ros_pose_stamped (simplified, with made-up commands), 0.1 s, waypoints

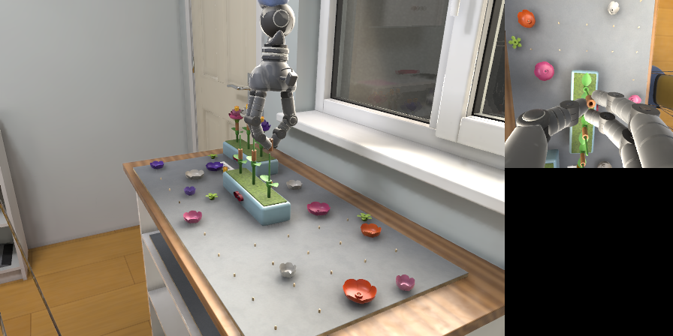R 719 -174 208, -10 -8 -99, -99 7 10, 0, tips 0 -12 176, 15 13 178, -15 4 176. Base. Camera 262 -943 469, 44 83 -35, 88 -47 0
pose: {position: {x: 0.7190, y: -0.1738, z: 0.2082}, orientation: {x: 0.681, y: -0.730, z: -0.007, w: 0.063}}
gripper: {position: 0.0000}
thumb: {thumb_x: 0.0000, thumb_y: -0.0117, thumb_z: 0.1756}
index: {index_x: 0.0152, index_y: 0.0131, index_z: 0.1781}
middle: {middle_x: -0.0152, middle_y: 0.0042, middle_z: 0.1759}
base: {forward: 0.0000, left: 0.0000, turn_left: 0.000}

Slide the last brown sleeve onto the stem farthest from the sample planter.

pose: {position: {x: 0.7190, y: -0.1738, z: 0.2022}, orientation: {x: 0.681, y: -0.729, z: -0.007, w: 0.063}}
thumb: {thumb_x: 0.0000, thumb_y: -0.0071, thumb_z: 0.1738}
index: {index_x: 0.0152, index_y: 0.0066, index_z: 0.1758}
middle: {middle_x: -0.0152, middle_y: 0.0048, middle_z: 0.1760}
base: {forward: 0.0000, left: 0.0007, turn_left: 0.000}
